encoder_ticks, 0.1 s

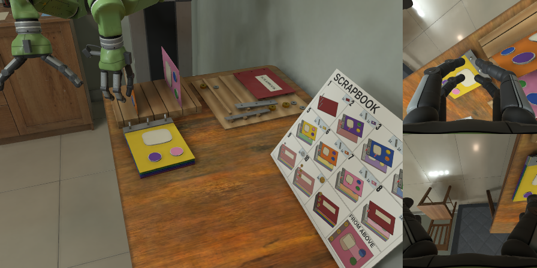R joints 19 2 53 61 46 -119 -72, 598 -350 201, 34 0 -94, -8 100 -3, 126, tips 18 -101 127, 18 102 129, -18 101 129, -18 -102 129. L joints -36 40 35 16 36 -110 48, 558 -147 153, 0 -1 -100, -92 39 0, 18, tips 18 17 147, 18 -17 147, -18 -17 147, -18 17 147. Torso joints 741. Base. Camera 1462 -30 654, -80 11 -59, 14 99 0
2267,2068,2646,2744,2576,699,1224,126,18,-101,127,18,102,129,-18,101,129,-18,-102,129,1643,2501,2448,2225,2457,800,2595,18,18,17,147,18,-17,147,-18,-17,147,-18,17,147,741,0,0,2048

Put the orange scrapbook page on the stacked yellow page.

2267,2068,2646,2744,2577,699,1225,126,18,-101,127,18,102,129,-18,102,129,-18,-102,129,1629,2489,2475,2235,2471,768,2518,18,18,17,147,18,-17,147,-18,-18,147,-18,18,147,741,0,0,2048
